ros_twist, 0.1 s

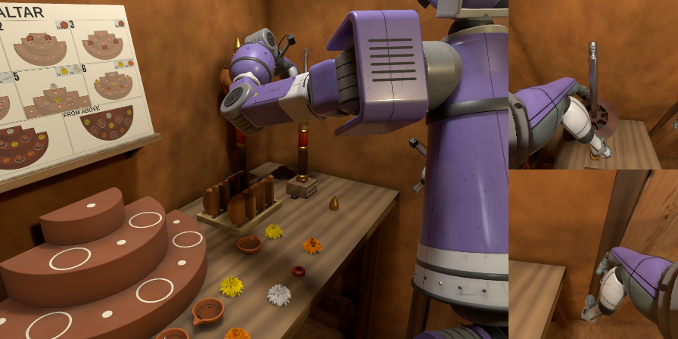R 435 -183 69, 34 22 -91, 54 -84 0, 30, tips 16 16 107, 16 78 108, 6 43 74, -10 40 66. L 609 153 342, -19 -49 -85, -93 37 -1, 96, tips 15 12 123, 24 -105 125, 6 -106 126, -10 -40 65. Base. Camera -549 451 562, 92 -11 -37, -12 -99 -2

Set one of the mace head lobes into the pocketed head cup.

right_twist: {linear: {x: 0.000, y: 0.000, z: 0.000}, angular: {x: 0.00, y: 0.00, z: 0.00}}
right_gripper: {position: 0.030}
right_thumb: {thumb_x: 0.000, thumb_y: 0.000, thumb_z: 0.000}
right_index: {index_x: 0.000, index_y: 0.000, index_z: 0.000}
right_middle: {middle_x: 0.000, middle_y: 0.000, middle_z: 0.000}
right_ring: {ring_x: 0.000, ring_y: 0.000, ring_z: 0.000}
left_twist: {linear: {x: 0.017, y: 0.038, z: 0.087}, angular: {x: 0.00, y: 0.00, z: 0.00}}
left_gripper: {position: 0.096}
left_thumb: {thumb_x: 0.000, thumb_y: 0.000, thumb_z: 0.000}
left_index: {index_x: 0.000, index_y: 0.000, index_z: 0.000}
left_middle: {middle_x: 0.000, middle_y: 0.000, middle_z: 0.000}
left_ring: {ring_x: 0.000, ring_y: -0.001, ring_z: 0.015}
cmd_vel: {linear: {x: 0.000, y: 0.000}, angular: {z: 0.00}}
